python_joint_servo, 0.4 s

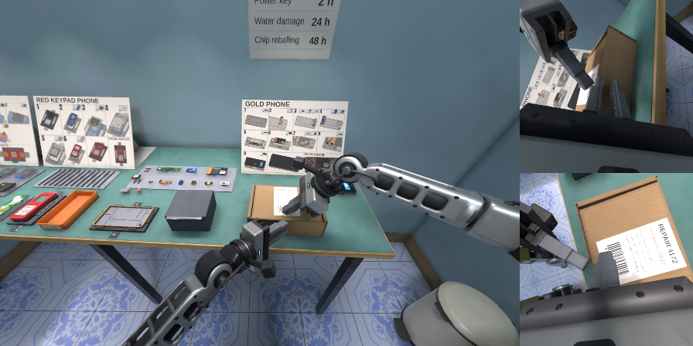R joints 64 40 -75 96 -90 59 -37, 469 -56 86, 7 59 -81, 99 -10 1, 0. L joints -3 13 -34 110 -147 25 -102, 423 -42 64, 67 -71 -20, -29 0 -96, 13. Torso joints 413. Base. Head 3 39. Camera 125 4 496, 78 4 -63, 5 -100 0
right.servo_j([1.117, 0.697, -1.315, 1.674, -1.563, 1.023, -0.641])
right.gripper.move(0.000)
left.servo_j([-0.045, 0.220, -0.598, 1.925, -2.567, 0.429, -1.775])
left.gripper.move(0.013)
torso.move(0.413)
base.move(0.000, 0.000, 0.000)
head.move(0.052, 0.680)

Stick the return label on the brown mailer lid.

right.servo_j([1.125, 0.710, -1.310, 1.708, -1.561, 1.038, -0.615])
left.servo_j([-0.067, 0.241, -0.583, 1.972, -2.567, 0.447, -1.765])
head.move(0.055, 0.681)
